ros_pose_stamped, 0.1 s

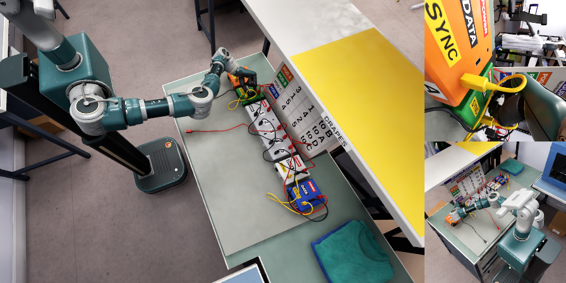R 678 -82 888, 0 -79 -61, 100 1 -2, 2, tips 14 37 123, 15 62 126, 6 45 63, -10 43 56, -22 42 51. Base. Camera 324 -592 1723, 9 37 -92, 93 -35 -5
pose: {position: {x: 0.6776, y: -0.0818, z: 0.8882}, orientation: {x: 0.627, y: 0.642, z: -0.317, w: 0.308}}
gripper: {position: 0.0016}
thumb: {thumb_x: 0.0136, thumb_y: 0.0366, thumb_z: 0.1230}
index: {index_x: 0.0152, index_y: 0.0618, index_z: 0.1261}
middle: {middle_x: 0.0065, middle_y: 0.0446, middle_z: 0.0627}
ring: {ring_x: -0.0102, ring_y: 0.0433, ring_z: 0.0560}
little: {little_x: -0.0217, little_y: 0.0417, little_z: 0.0507}
base: {forward: 0.0000, left: 0.0000, turn_left: 0.000}

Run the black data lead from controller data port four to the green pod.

pose: {position: {x: 0.6781, y: -0.0818, z: 0.8886}, orientation: {x: 0.626, y: 0.643, z: -0.320, w: 0.303}}
gripper: {position: 0.0000}
thumb: {thumb_x: 0.0142, thumb_y: 0.0360, thumb_z: 0.1230}
index: {index_x: 0.0153, index_y: 0.0618, index_z: 0.1261}
middle: {middle_x: 0.0064, middle_y: 0.0446, middle_z: 0.0627}
ring: {ring_x: -0.0102, ring_y: 0.0433, ring_z: 0.0559}
little: {little_x: -0.0213, little_y: 0.0416, little_z: 0.0512}
base: {forward: -0.0001, left: -0.0001, turn_left: 0.000}
